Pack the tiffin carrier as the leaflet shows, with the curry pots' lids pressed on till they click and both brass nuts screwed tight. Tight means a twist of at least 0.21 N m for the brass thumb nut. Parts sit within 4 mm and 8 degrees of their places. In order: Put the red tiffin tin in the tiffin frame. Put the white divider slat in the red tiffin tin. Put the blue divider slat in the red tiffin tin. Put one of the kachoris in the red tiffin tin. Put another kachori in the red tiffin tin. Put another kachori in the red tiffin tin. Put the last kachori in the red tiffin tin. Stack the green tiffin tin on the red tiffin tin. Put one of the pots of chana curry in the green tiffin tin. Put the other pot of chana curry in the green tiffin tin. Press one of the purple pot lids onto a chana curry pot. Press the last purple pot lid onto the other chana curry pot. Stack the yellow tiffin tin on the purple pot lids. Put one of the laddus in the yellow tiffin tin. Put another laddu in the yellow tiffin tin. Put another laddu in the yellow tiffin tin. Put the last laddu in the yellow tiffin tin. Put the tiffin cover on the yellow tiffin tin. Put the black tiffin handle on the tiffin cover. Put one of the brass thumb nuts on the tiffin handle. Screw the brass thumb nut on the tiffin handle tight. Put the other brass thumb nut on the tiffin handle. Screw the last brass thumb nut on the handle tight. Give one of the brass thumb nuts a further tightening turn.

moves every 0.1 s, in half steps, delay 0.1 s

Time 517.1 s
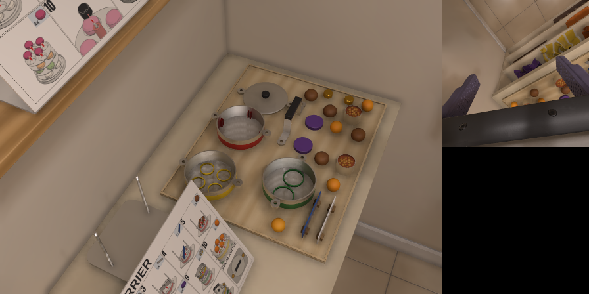C551 R639701427501600500425501434110e713682393

hold
R500494500
R500482500e500482500
R500464500e500464500
R500452500e500454500
R500450500e498454500
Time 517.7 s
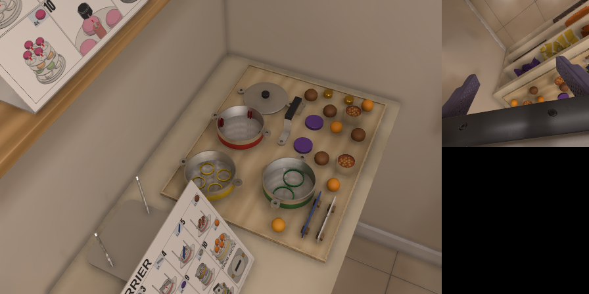C551 R639694427501600500425501434110e712676393

R500454500e498458500
R500462500e500464500
R500470500e502466500
R500482500e504474500
hold
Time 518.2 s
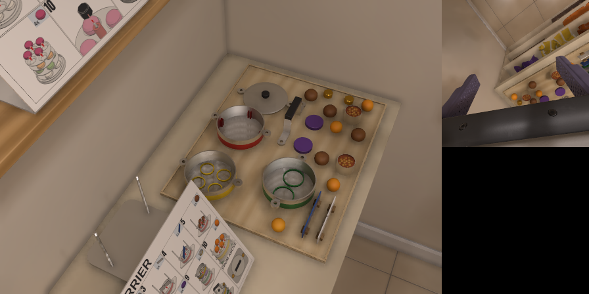C551 R639684427501600500425501434110e713666393

hold
hold
hold
hold
B504501505
B513505516
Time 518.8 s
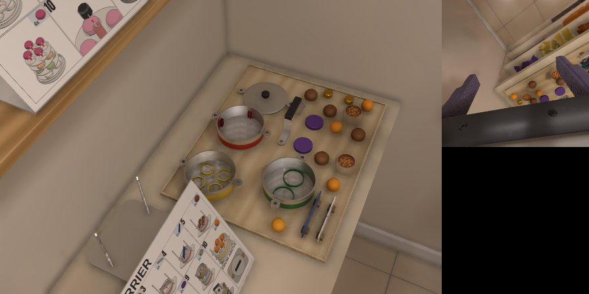C551 R639684427501600500425501434110e712666393

B525511531
B536517546
B545522558
B550524565
B552525567
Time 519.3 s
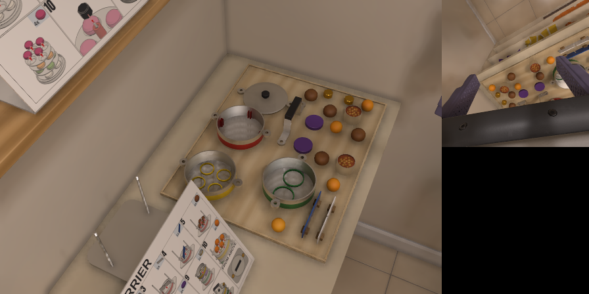C551 R603684427501600500436501423110e675666406

B550524565
B546522559
B538518550
B528513537
B517507522
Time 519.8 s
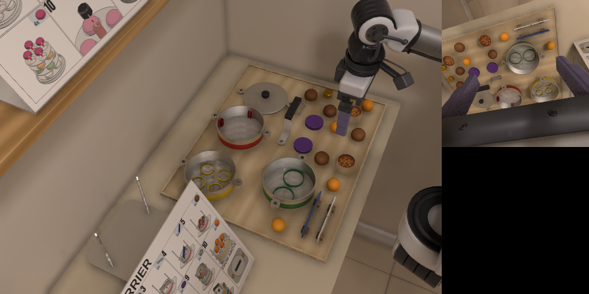C551 R552684417501600501454501411110e631666412

hold
hold
hold
hold
hold
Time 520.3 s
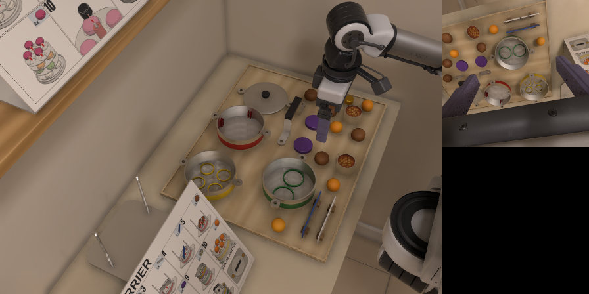C551 R548684416501600501456501410110e629666413

hold
hold
R491512519500518500460e505482488
R479528541500538500460e501476488
R467544564500556500460e486478499
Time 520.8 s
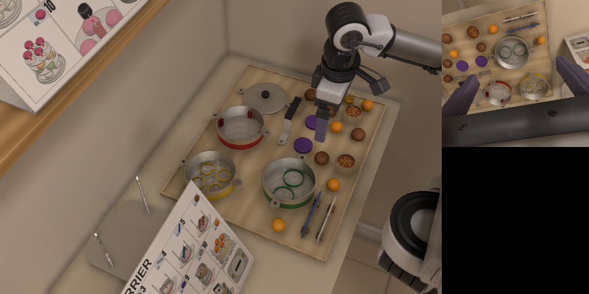C551 R546686419501600500448501414110e629663411

R458556581500570500500
R453560589502580500460e464494521
R451562591502584500460e460504529
R451562593502584502460
R451564593502582502460
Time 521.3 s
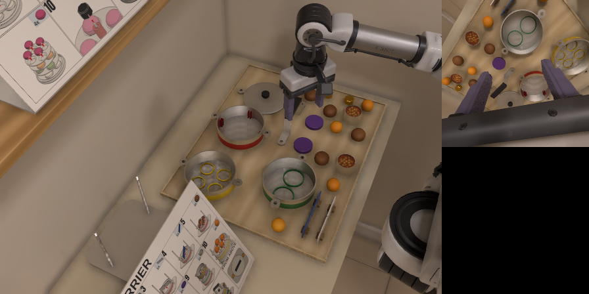C551 R535701440501600499406501467061e618662417

R451564593502582500465
R451562593502584500500
R451562593502584500500
R453564593502584502500
R451564591502584502500
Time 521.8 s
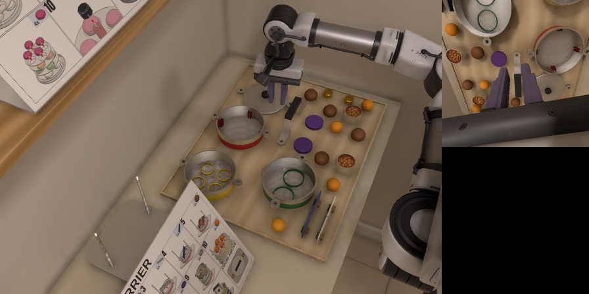C551 R522718465501600499409502542018e601665427

R451564591502582500500
R451564593502582500500
R451564593502584500500
R451564593502584500500
R451566587502580500500
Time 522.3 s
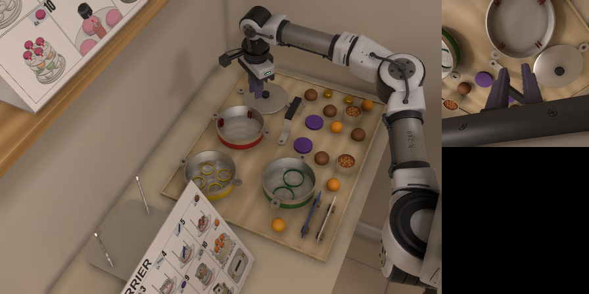C551 R509735490501600499465501594018e576677433

R463568565502560500500
R477568540502538500500
R490554521502520500500
R495538508
R498520502
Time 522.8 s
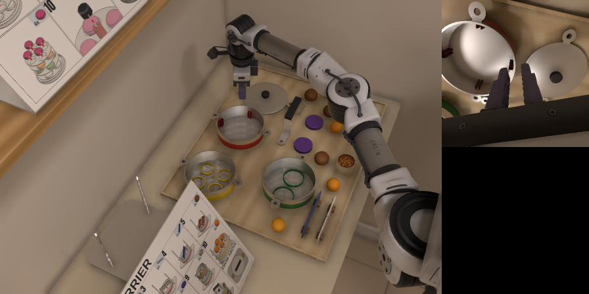C551 R503751503501600499505501600018e561688434

hold
R500500500
hold
R498504498
R494524496502500500500
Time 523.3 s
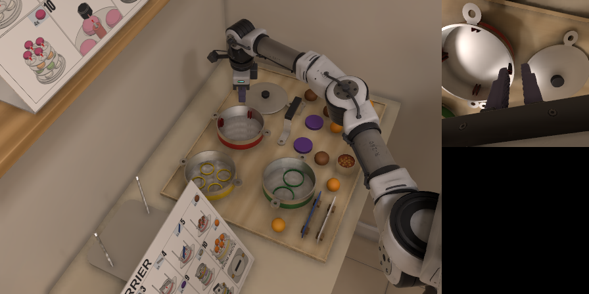C551 R503753503501600500505500600018e561689434

R492544493
R496556494500498500500
R498558496
R500548498
R498530500
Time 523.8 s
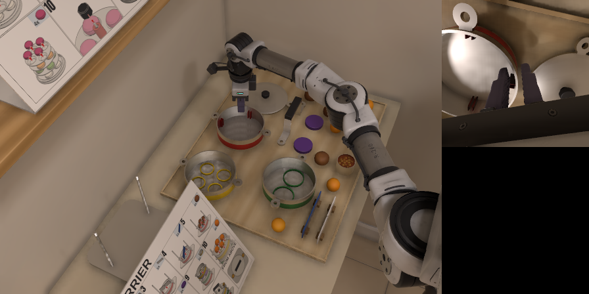C551 R502765501500600500504500600018e561695434

R500514500
hold
hold
hold
R500500500500500500482
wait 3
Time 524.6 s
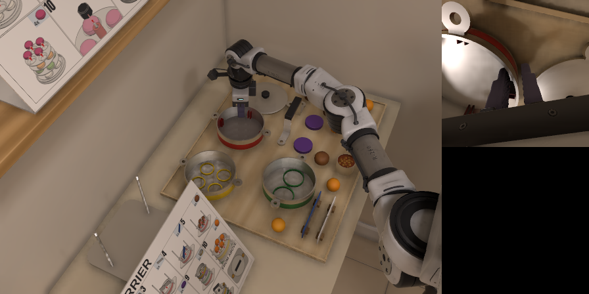C551 R502768501500600500504500600018e561696434

hold
hold
hold
hold
R500480500
R498458500
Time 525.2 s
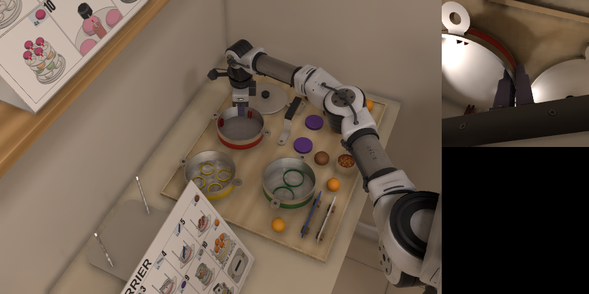C551 R501767501500600501504499600004e562695434

R497426490500504500500
R494404475500510500500
R486396449500520500500
R478406422498528500500
R471428400498536500500
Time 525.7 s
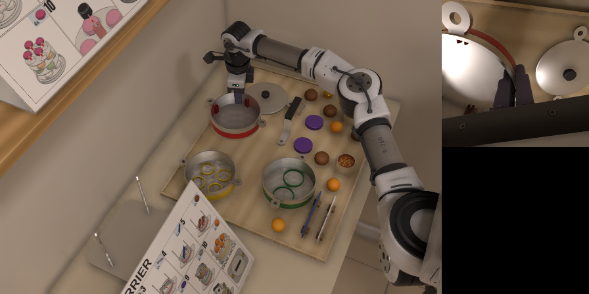C551 R498744491500600502518498598004e569680434

R466448387498542500500
R463458381496546500500e519440483
R461460379496546500500e509446483
R459462379498546500500e503472490
R455462380498546502500e496500500
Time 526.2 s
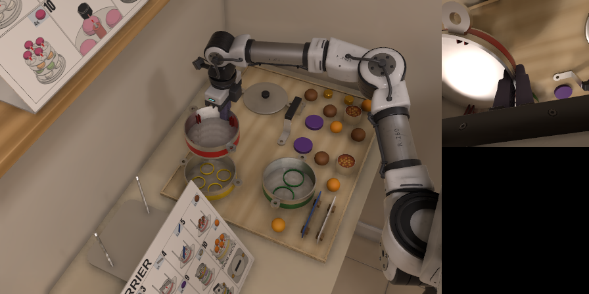C551 R489732460501600502556498583004e574666430

R448460386498546502500e480504500
R444460388498546500500e464504499
R438460387498546500500e450502496
R436462391498546502500e440502494
R432462397498546502500e431492485
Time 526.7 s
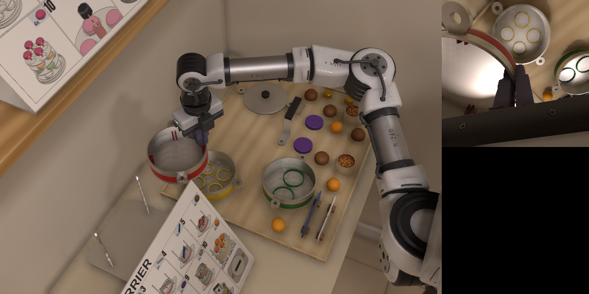C551 R473722430501600502586498551004e564666429

R427460398498546502500e424482476
R425460398498544500500e416494474
R423464400500544502500e414500469
R425492404500544502500e416498464
R432520413500540502500
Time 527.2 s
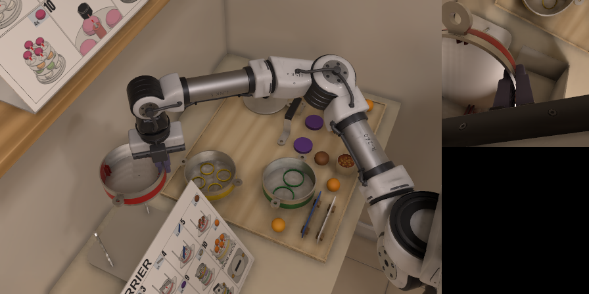C551 R453714403501600502599499511004e541664422

R454550440500528502500
R478568472498514502500
R492560493
R498540498
R500518500
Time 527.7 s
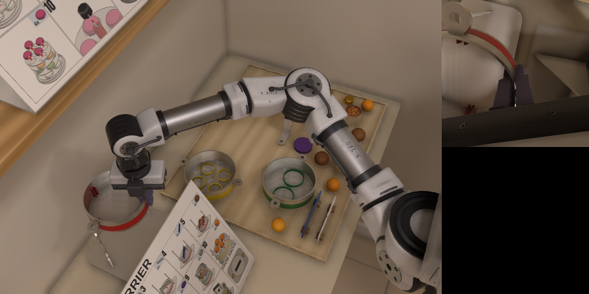C551 R446728394501600501600499498004e534669420

hold
hold
hold
R500498498502500502500
Re503470490
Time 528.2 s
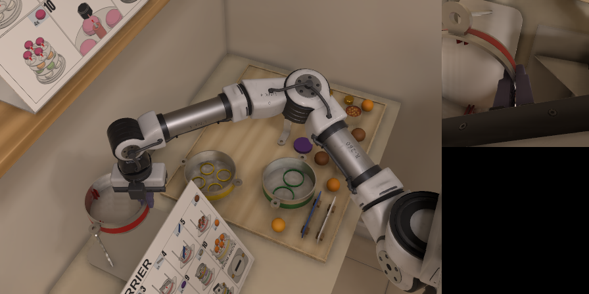C551 R447729394500600501600500498004e534669420

Re504444478
Re502436472
Re502436468
Re501440466
Re499448466
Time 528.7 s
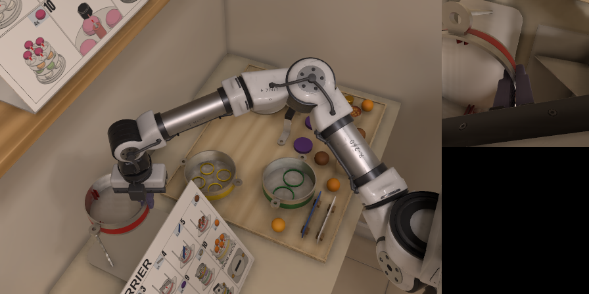C551 R447729394500600501600500498004e534654412

Re498466476
hold
hold
R494502504498500502500
R491508507498502504500e497518512
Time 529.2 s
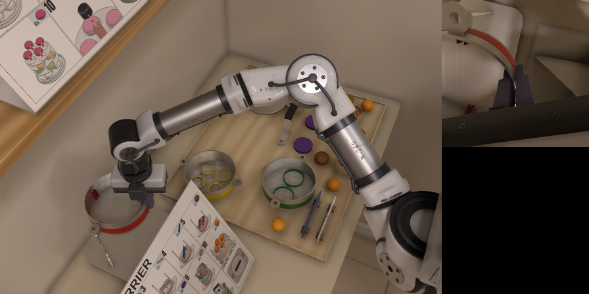C551 R446729395500600501600500498004e534650410

R493512508e497524516
R496512504e497522514
hold
R500500500
hold
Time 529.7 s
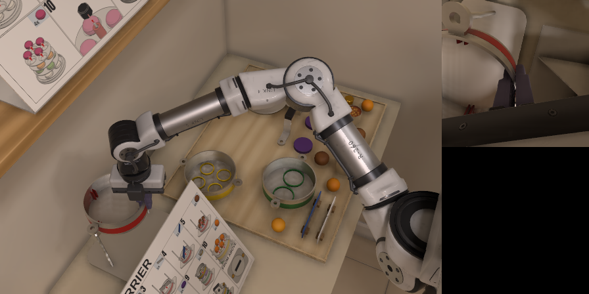C551 R445731395499600500600501497004e533654412

hold
R500506500
R500512500e499518510
R500514500e499524514
R500512500e499520512
R500506500
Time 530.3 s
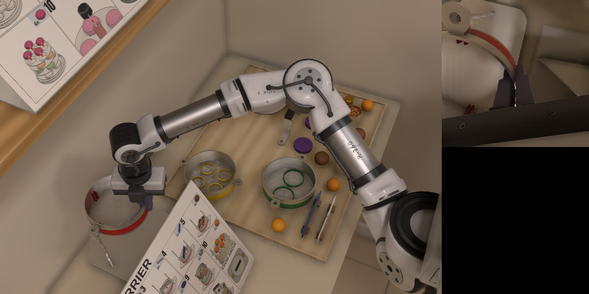C551 R445734396499600500600501497004e533658414

hold
hold
R500520500e497524512
R500542500498502500500e496548522
R500556500e496564526
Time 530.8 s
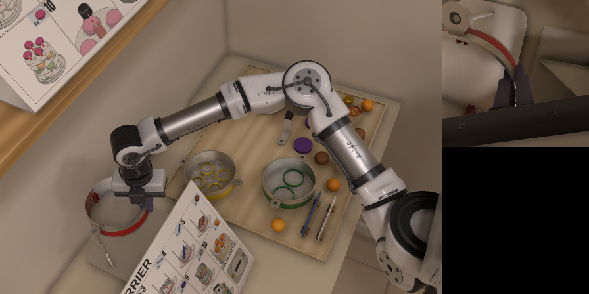C551 R445738395499600500600501496004e533664417

R500558502e496558522
R500558500
R500558500
R500560500
R500560500
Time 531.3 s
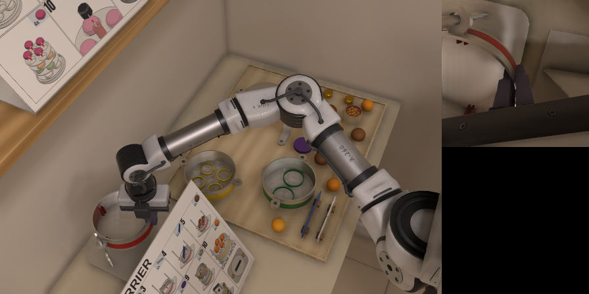C551 R445754395500600499600500496004e531675420

R500556500
R502550500
R500536500
R500524500
R500510502
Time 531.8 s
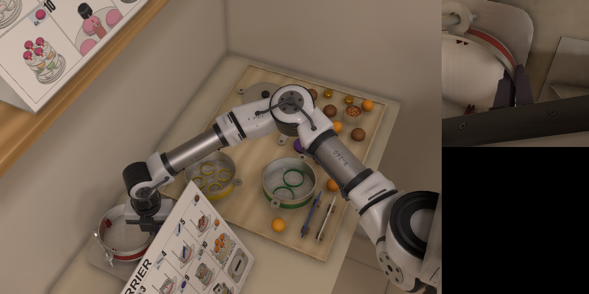C551 R445767395500600499600500496004e529682420

hold
hold
R500500500500500500515
R500500500500500500510
hold
hold
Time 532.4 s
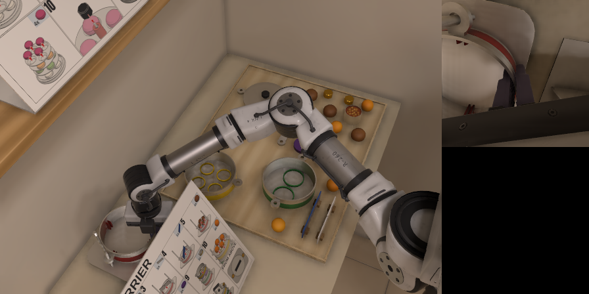C551 R445768396500600500600500496018e529682420

R500496500
R500480500
R500458500
R502426500
R508408507500494500500
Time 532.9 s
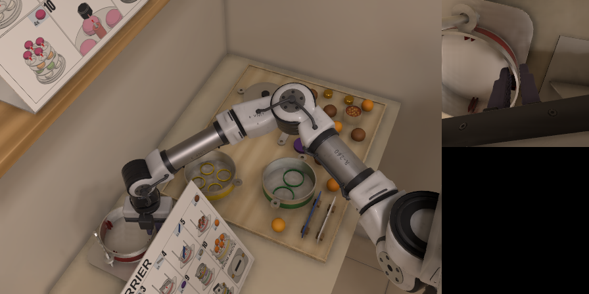C551 R445759396499600500600501496014e530677420

R529422540502474500500
R557454574506452500500
R573480596506438500500
R577492598506432500500
R586498583508426503500
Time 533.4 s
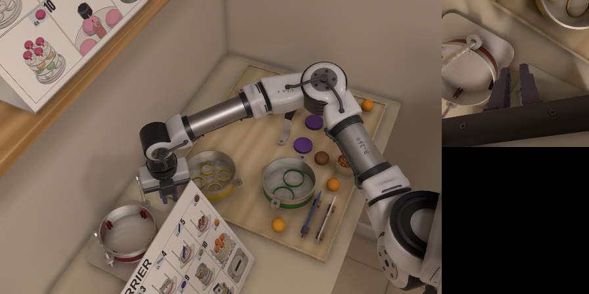C551 R460747415498600503592500539014e549670427

R594498561508420505500
R598498535508416505500
R597498513506416504500
R599500495504416506500
R600498483504416506500
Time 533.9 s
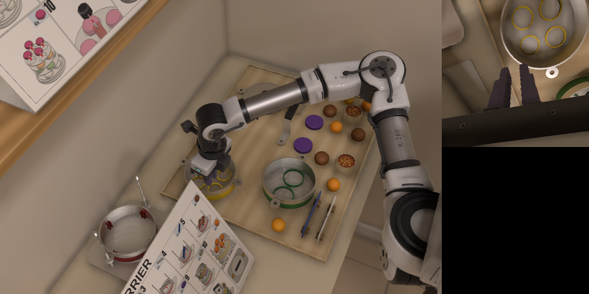C551 R486746422489599504538500592014e581671432

R600498471501416508500
R599498461499416508500e622532483
R600498453497416508500e618538475
R602498449498418506500e615536466
R604498448496418506500
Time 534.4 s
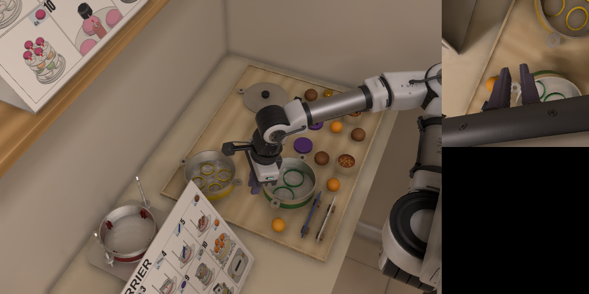C551 R513746412482598493462500592014e614678425

R604498448494416506500
R604498448494416506500
R600502449492420503500
R577524462492438501500
R548548476494460500500
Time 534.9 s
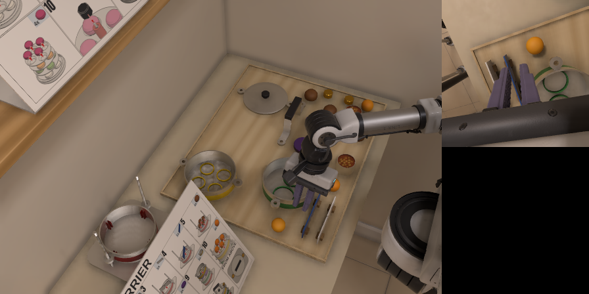C551 R539747399488597477411500545014e637690412

R523550490
R508538497
R502520500500500500500
hold
hold
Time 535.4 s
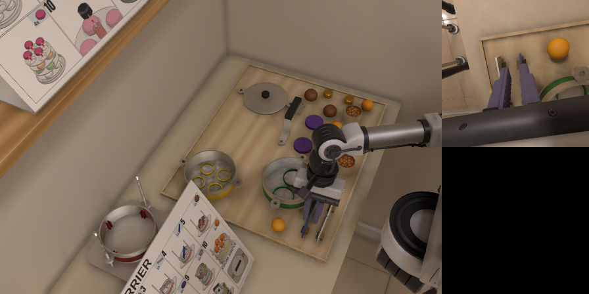C551 R542755397490596475407500537014e639695411

B499500499
B495502490
B489504475
B486506466
B487505470
B493502485
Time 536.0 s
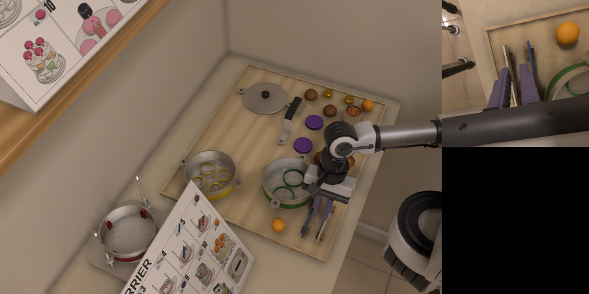C551 R552755400488596476410500544014e650695406

hold
hold
hold
hold
hold
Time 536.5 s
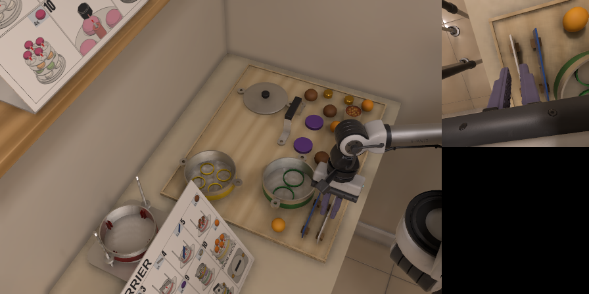C551 R554755400488596476411500546014e651695405

hold
R498520500
R496538500500498500500
R496546500
R498546500
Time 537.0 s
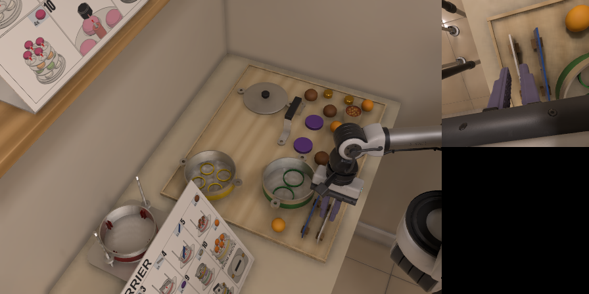C551 R553760400488596475411500545014e650698406

R500536500
R500522500
R500510500
hold
hold
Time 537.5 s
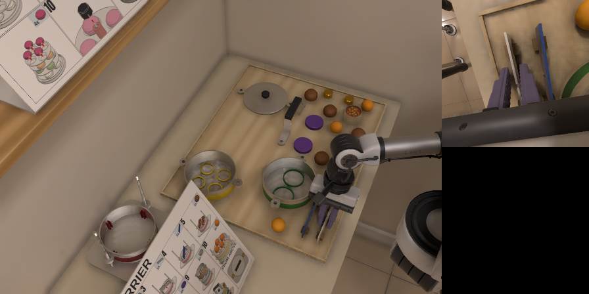C551 R553767400488596476411500545014e650700407

R500500500500500500486
hold
hold
hold
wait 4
R500480500
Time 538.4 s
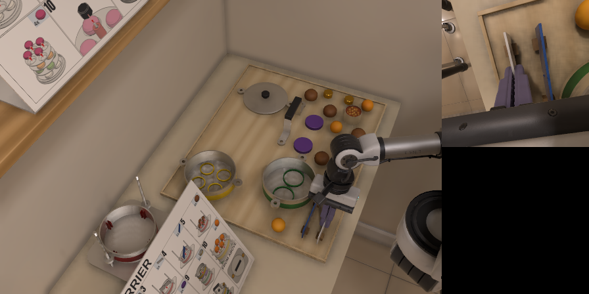C551 R553767400488596476411500545002e650700407

R498456500
R488428503
R467412506
R433422513
R400442519
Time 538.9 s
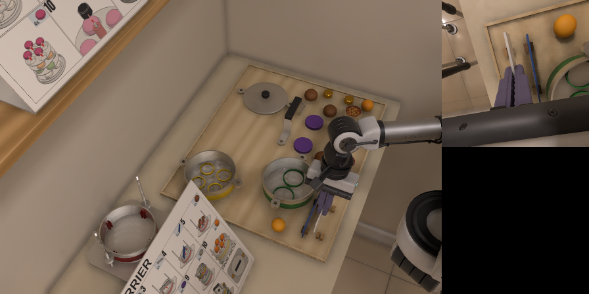C551 R546749402488596476411500545002e643691413

R384452521
R380454521
R382454521
R382454521
R380454521
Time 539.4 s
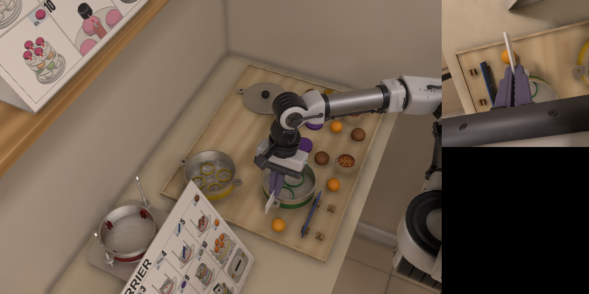C551 R514737408489596476411501545002e611684431

R382456519
R382454517
R381454515
R381454511
R381454505
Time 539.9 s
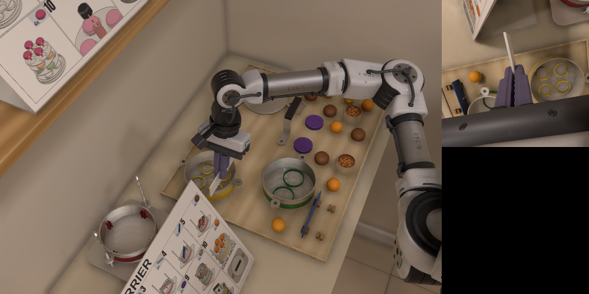C551 R482724412489596475411501545002e579677434

R382454499
R382454491
R383454479502500500500
R386456467
R391464454
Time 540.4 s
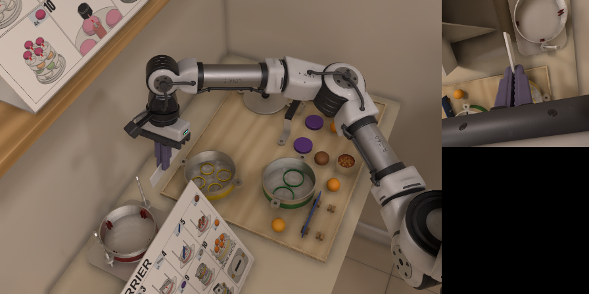C551 R450711407489596476410501545002e546672424

R396476442
R404512441
R418554448
R444596466
R471620484
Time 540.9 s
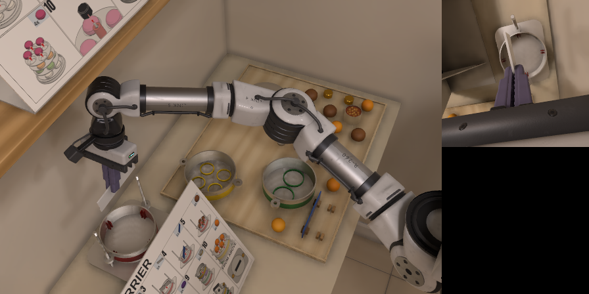C551 R427718393489596476410501544002e523676410

R490630497
R498626502
R500608500
R502586500
R502560502
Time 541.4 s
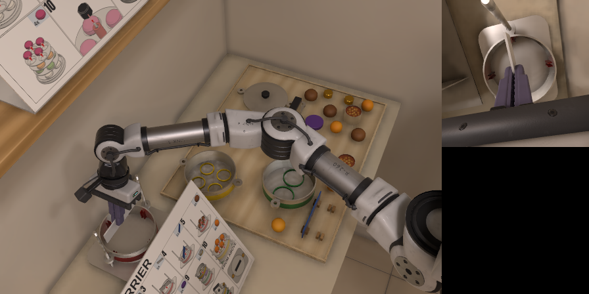C551 R426749392489596476410500544002e523691413

R500538502
R500520500
hold
hold
hold
R502514502
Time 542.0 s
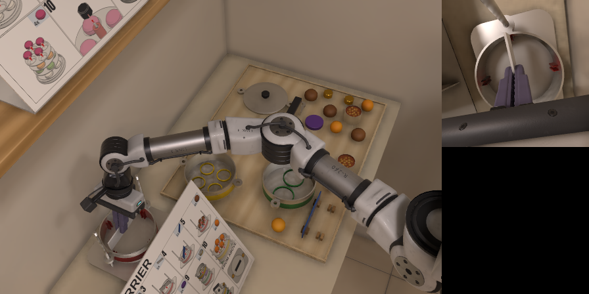C551 R426754392488596476410500545002e523694413

R502528502
R500530502
R500524500
R500514500
hold
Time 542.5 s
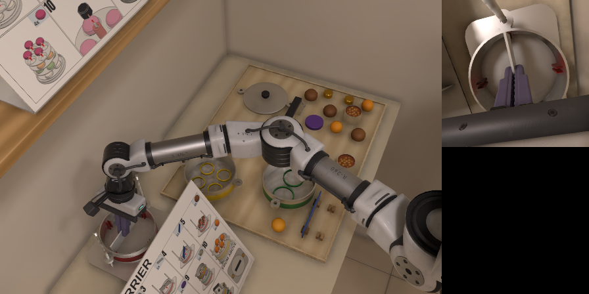C551 R426760393488596476410500544002e523697413

hold
hold
R500512500
R500526500
R500528500
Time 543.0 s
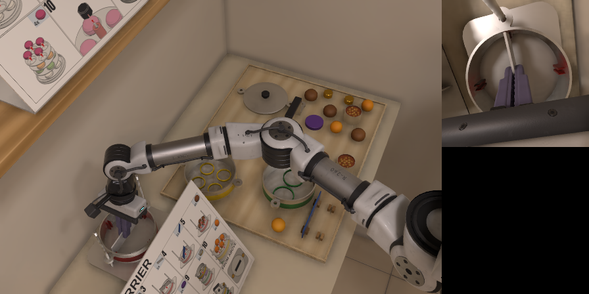C551 R426763393488596476410500545002e523699413

R500520500
R500510500
hold
hold
R500500500498500500514
R500500500498500500512
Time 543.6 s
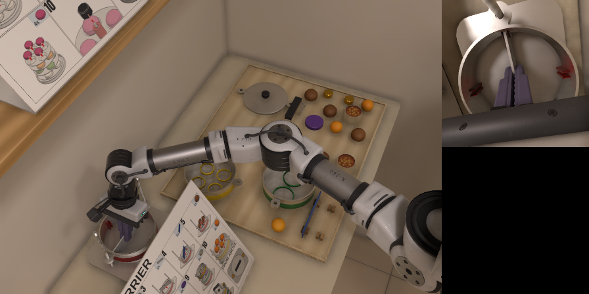C551 R426766393488596476410500544002e523700413

hold
hold
hold
hold
R500496500
